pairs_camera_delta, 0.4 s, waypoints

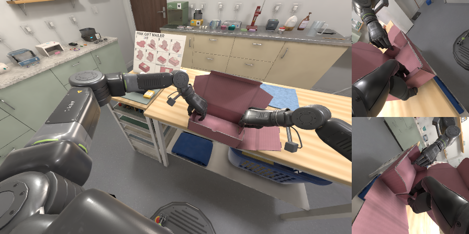R 312 42 560, 10 35 93, -91 -36 23, 0, tips 12 45 120, 16 56 125, 7 45 63, -10 43 56, -22 42 51. L 102 4 620, 3 56 83, -89 -36 28, 18, tips 16 -23 125, 15 -67 126, 6 -45 76, -10 -42 67, -22 -39 60. Base. Head 24 44. Camera 1354, -3 -68 -74

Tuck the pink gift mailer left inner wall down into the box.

R: position x=+7 y=+2 z=+1 rotation rx=-0.2 ry=+0.4 rz=-0.2 thumb thumb_x=+5 thumb_y=+20 thumb_z=-10 index index_x=+5 index_y=-27 index_z=-14 middle middle_x=+0 middle_y=+0 middle_z=+1 ring ring_x=+0 ring_y=-1 ring_z=+0 little little_x=+0 little_y=+0 little_z=+0 | L: position x=-3 y=-7 z=-3 rotation rx=-0.6 ry=+0.3 rz=-1.6 grip=-7 thumb thumb_x=-1 thumb_y=-4 thumb_z=+0 index index_x=+0 index_y=+1 index_z=+0 middle middle_x=+0 middle_y=+2 middle_z=+0 ring ring_x=+0 ring_y=+3 ring_z=+0 little little_x=+0 little_y=+0 little_z=-1 | base forward=+0 left=+0 turn_left=+0.0
